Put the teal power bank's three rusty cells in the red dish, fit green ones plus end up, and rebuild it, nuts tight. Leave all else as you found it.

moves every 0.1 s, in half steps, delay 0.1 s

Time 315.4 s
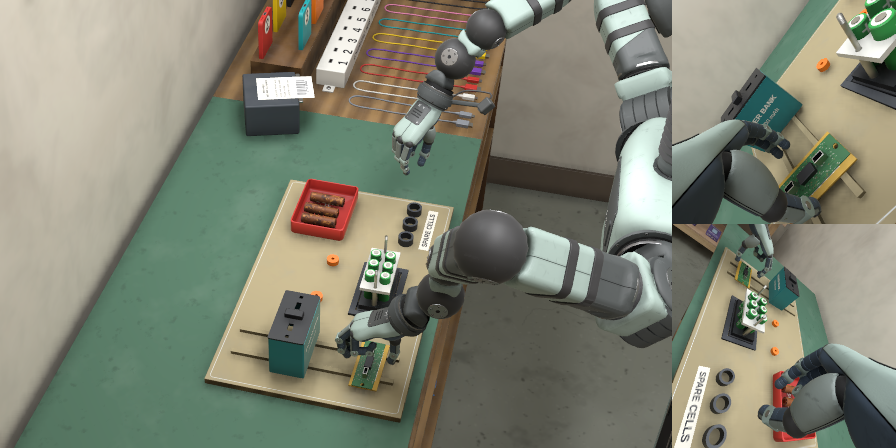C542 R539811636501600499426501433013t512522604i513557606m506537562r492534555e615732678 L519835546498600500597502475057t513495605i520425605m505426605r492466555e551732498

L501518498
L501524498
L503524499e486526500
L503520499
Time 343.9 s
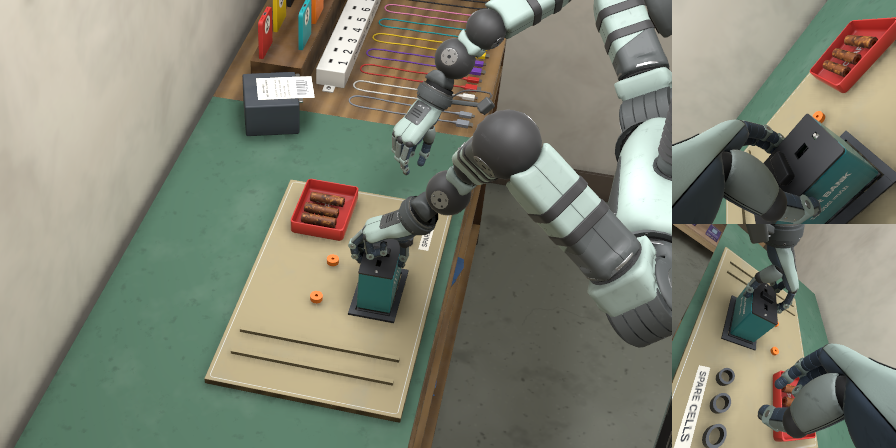C542 R539811636501600499426501433013t512522604i513557606m506537562r492534555e615732678 L524824589498600499598501480055t513495605i520428605m505427605r492464548e560725541

L501500498500502500500
L504500493505500503500
hold
L501500498498500499500
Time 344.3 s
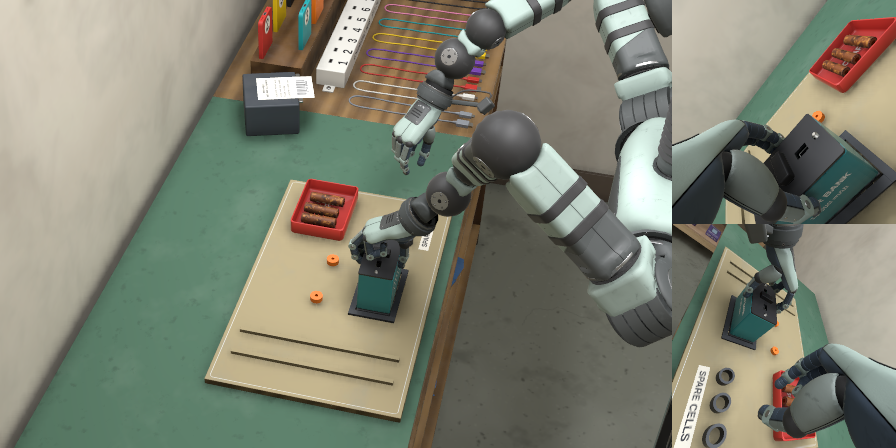C542 R539811636501600499425501433013t512522604i513557606m506537562r492534555e615732678 L524825589498600501598502480055t513495605i520428605m505427605r492464548e560725540

hold
hold
L502500497502500501500
L502502497
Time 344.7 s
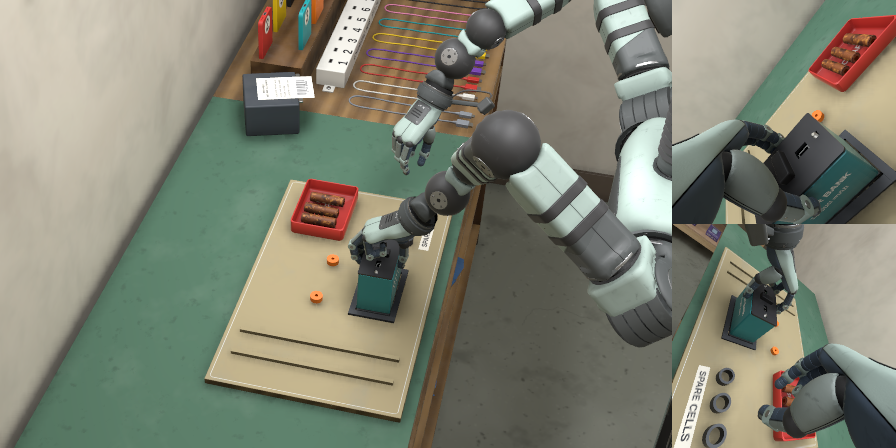C542 R539811636501600499426501433013t512522604i513557606m506537562r492534555e615732678 L524825589498600500598502480055t513495605i520428605m505427605r492464548e560726541

L502504497501500498500t501493500
L499504497
L499502497501500498500
hold
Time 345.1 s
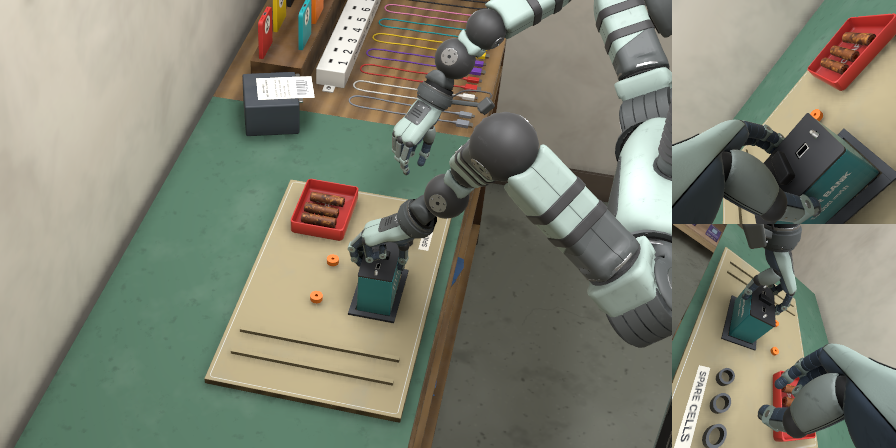C542 R539811636501600499426501433013t512522604i513557606m506537562r492534555e615732678 L523826589499600500598501479055t513495605i520428605m505428605r492464548e559726540

hold
Lt501495500i500502500m500502500
Lt500499500i500501500m500501500
Lt500501500i500499500m500499500
hold
Lt500501500i500499500m500499500
Lt500501500i500499500m500498500
Lt500504500i500496500m500496500
Lt500507500i500492500m500493500r500501503
Lt500505500m500494500r500501504
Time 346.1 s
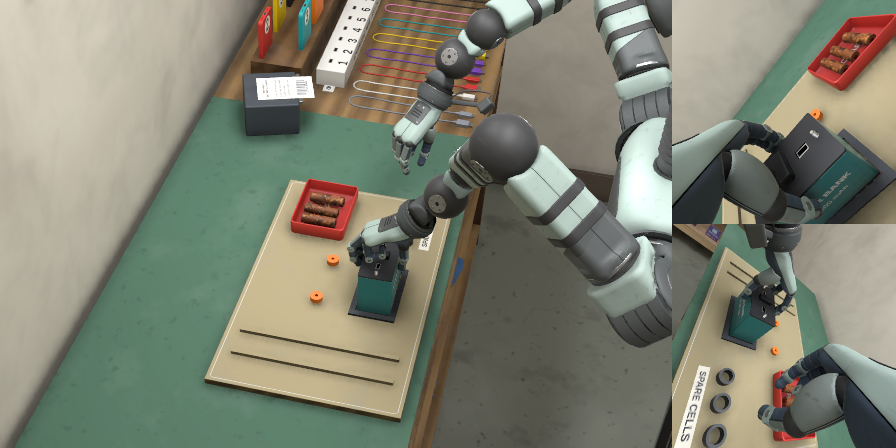C542 R539811636501600499426501433013t512522604i513557606m506537562r492534555e615732678 L524826589499600500598501480062t513498605i520424605m505424605r492464548e559726540

Lt500503500r500501505
Lr500501504
Lr500501503
L502494497
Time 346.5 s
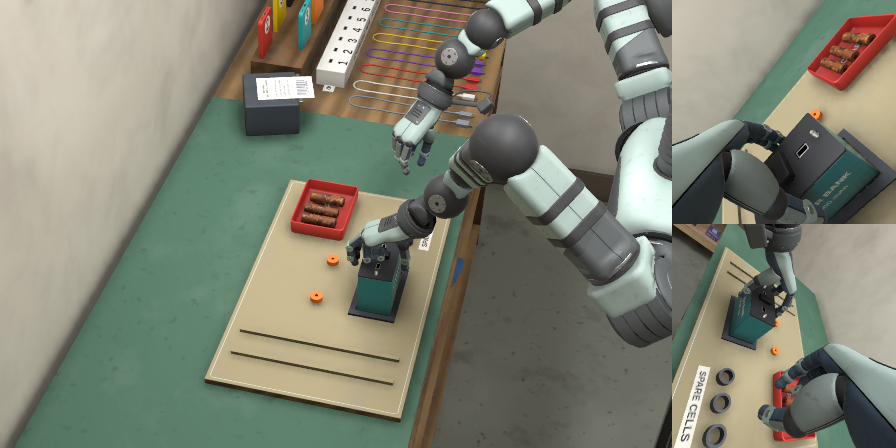C542 R539811636501600499426501433013t512522604i513557606m506537562r492534555e615732678 L524826589499600500598501480072t513503605i520418605m505419605r492466554e559726540

L502484497
L499470497
L495452497
L484444495500496500500
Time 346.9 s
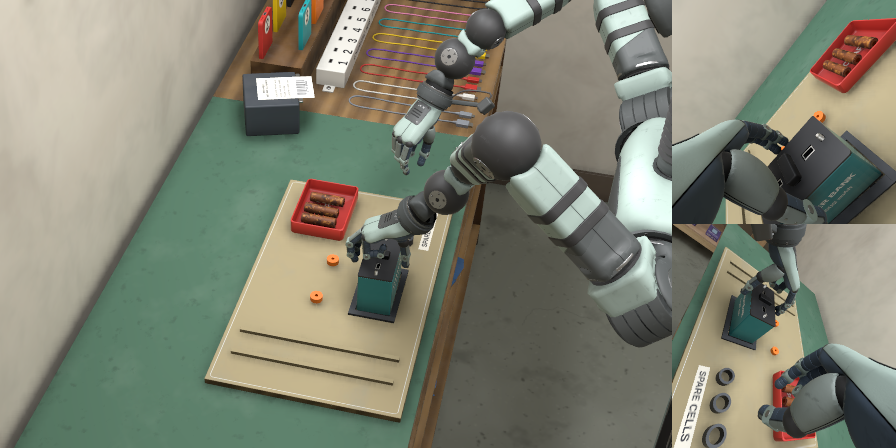C542 R539811636501600499426501433013t512522604i513557606m506537562r492534555e615732678 L523822589499600500598501480072t513503605i520418605m505419605r492466555e561723538

L455460488500484500500
L429482486500472500500
L410498481498464499500
L409512480498464499500
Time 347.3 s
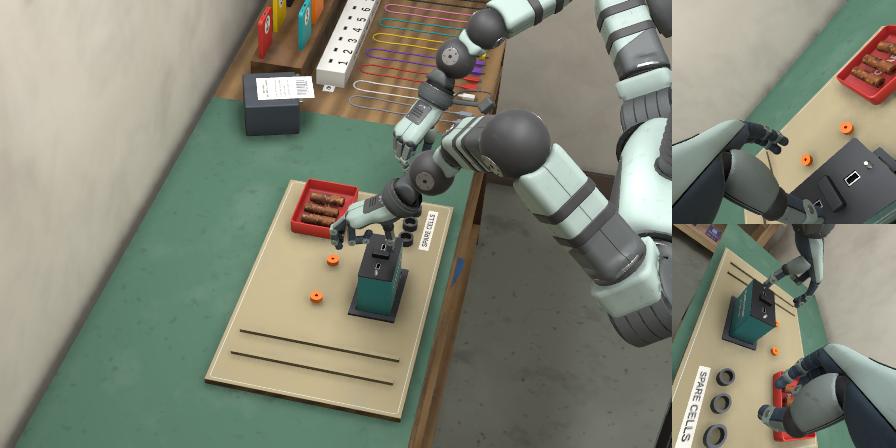C542 R539811636501600499425501433013t512522604i513557606m506537562r492534555e615732678 L509815587500600500600500498072t513503605i520418605m505419605r492466555e560724539

L425538484500474500500
L451562488499484502500
L478576493
L495574497502498501500
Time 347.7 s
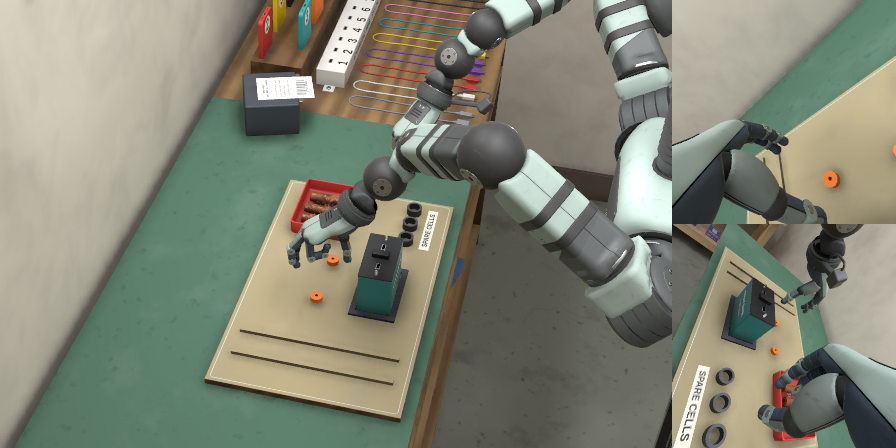C542 R539811636501600499426501433013t512522604i513557606m506537562r492534555e615732678 L497825585500600499599500511072t513503605i520418605m505419605r492466555e554736544

L502554497
L502530497
L504512498
hold
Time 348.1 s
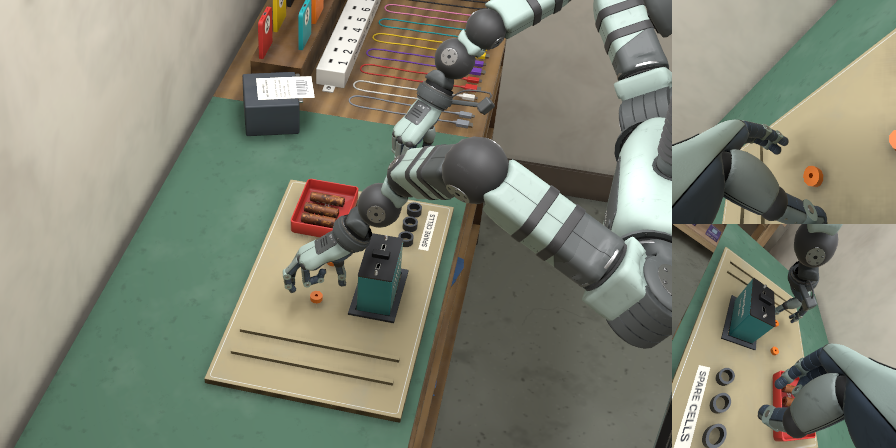C542 R539811636501600499426501433013t512522604i513557606m506537562r492534555e615732678 L497835584500600500599500512072t513503605i520418605m505419605r492466555e552741546

hold
L501498498
L499500497t500498500i500502500m500503500
L501506498t500495500i500506500m500506500
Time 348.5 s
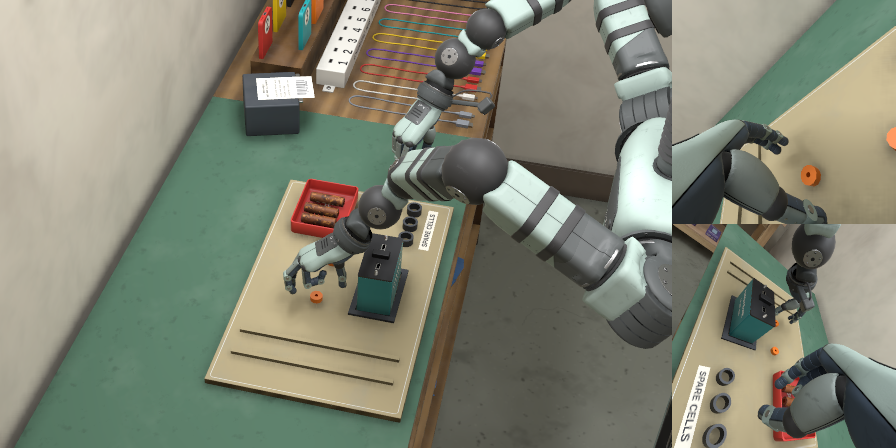C542 R539811636501600499425501433013t512522604i513557606m506537562r492534555e615732678 L497835585500600500599500512071t513503605i520419605m505419605r492466555e552741546

L501514498t500492500i500509500m500509500
L501520498t500490500i500510500m500511500
L502524497t500490500i500511500m500511500
L502520497t500490500i500511500m500510500
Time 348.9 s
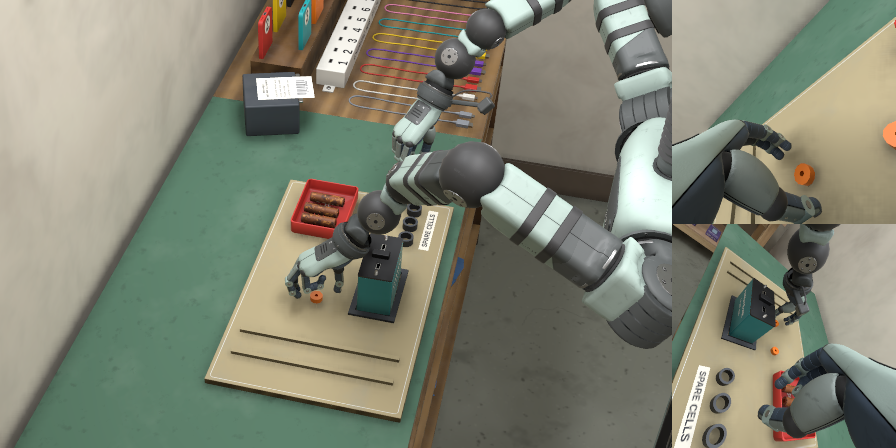C542 R539811636501600499426501433013t512522604i513557606m506537562r492534555e615732678 L497839585500600500599500512049t513492605i520431605m505431605r492466555e551744547

L502514497t500491500i500505500m500505500
Lt500497500i500504500m500504500
Lt500497500
Li500503500
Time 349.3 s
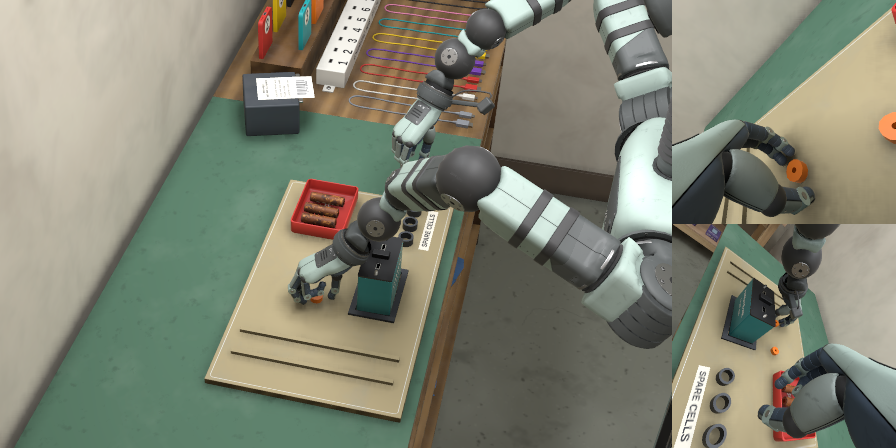C542 R539811636501600499426501433013t512522604i513557606m506537562r492534555e615732678 L497841584500600500599500512034t513485605i520438605m505438605r492466555e550745547

Lt499500500i500501500
L501500498t500497500i500503500m500502500
Lt500494500i500506500m500506500
Lt500491500m500505500
Lt500494500i500506500m500505500
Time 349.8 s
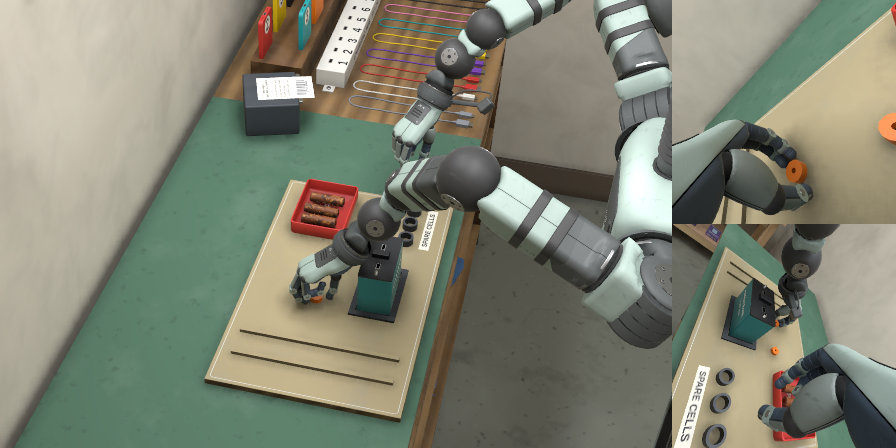C542 R539811636501600499426501433013t512522604i513557606m506537562r492534555e615732678 L497842585500600500599500512024t513479605i520443606m505443605r492466555e550745547

Lt500494500i500505500m500505500
Lt500498499i500502500m500501500
Lt500494498i499503499m500501499
Lt501490497i499505498m500503498r500500498
